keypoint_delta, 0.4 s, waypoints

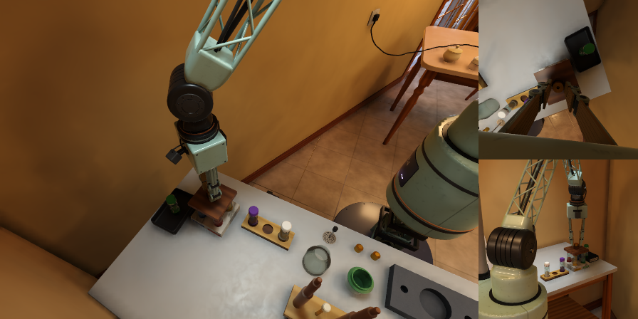R -98 601 392, 0 100 0, -50 0 87, 37. Camera 771, -2 76 64, 100 2 0

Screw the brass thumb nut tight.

R500500500525500529475500471
